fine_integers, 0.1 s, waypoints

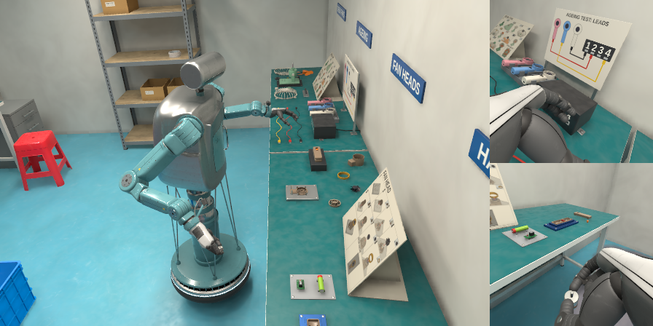R 253 -532 60, 53 25 -81, 42 -91 0, 7, tips 17 31 107, 18 61 108, 6 45 63. L 461 463 150, 78 -38 -50, -44 -90 0, 74, tips 15 -2 125, 24 -91 125, 6 -91 125. Base. Camera 579 -1561 1045, -17 85 -50, 98 16 -7
25272,-53203,6015,-28026,-6245,-8967,677,1746,3109,10676,1792,6118,10795,628,4453,6268,46134,46349,15010,24740,-5755,14271,7438,1516,-177,12451,2427,-9122,12543,623,-9109,12533,0,0,0

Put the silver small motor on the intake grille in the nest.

25247,-53157,6071,-28003,-6322,-8955,0,1721,4100,10174,2005,5019,10216,628,4456,6259,46121,46405,15053,24564,-5766,14263,7502,1505,-179,12451,2425,-9140,12542,620,-9126,12534,3957,8020,1069
